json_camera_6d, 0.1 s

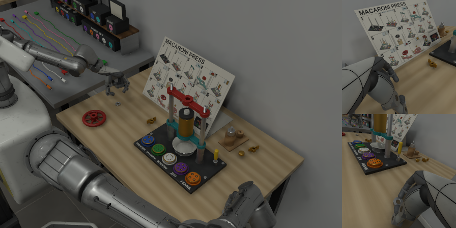R 193 351 1267, -39 62 68, 22 -65 72, 9, tips 17 33 121, 18 68 122, 7 49 68, -11 47 60. L -241 -93 1646, 15 92 37, -89 29 -34, 22, tips 15 -24 122, 17 -77 124, 7 -47 81, -11 -43 71. Base. Camera 1869, 2 -74 -67
{"right": {"position": [0.193, 0.351, 1.267], "rotation": [-0.894, -0.433, -0.116, 0.222, -0.652, 0.725], "gripper": 0.009, "thumb": [0.017, 0.033, 0.121], "index": [0.018, 0.068, 0.122], "middle": [0.007, 0.049, 0.068], "ring": [-0.011, 0.047, 0.060]}, "left": {"position": [-0.241, -0.093, 1.646], "rotation": [0.419, 0.281, -0.863, -0.895, 0.289, -0.340], "gripper": 0.022, "thumb": [0.015, -0.024, 0.122], "index": [0.017, -0.077, 0.124], "middle": [0.007, -0.047, 0.081], "ring": [-0.011, -0.043, 0.071]}, "base": [0.000, 0.000, 0.000]}

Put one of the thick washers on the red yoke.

{"right": {"position": [0.192, 0.353, 1.269], "rotation": [-0.893, -0.434, -0.118, 0.221, -0.653, 0.725], "gripper": 0.000, "thumb": [0.018, 0.046, 0.118], "index": [0.020, 0.056, 0.117], "middle": [0.007, 0.048, 0.068], "ring": [-0.011, 0.046, 0.060]}, "left": {"position": [-0.258, -0.086, 1.676], "rotation": [0.404, 0.273, -0.873, -0.902, 0.279, -0.330], "gripper": 0.022, "thumb": [0.015, -0.024, 0.122], "index": [0.017, -0.077, 0.124], "middle": [0.007, -0.047, 0.081], "ring": [-0.011, -0.044, 0.071]}, "base": [0.000, 0.000, 0.000]}
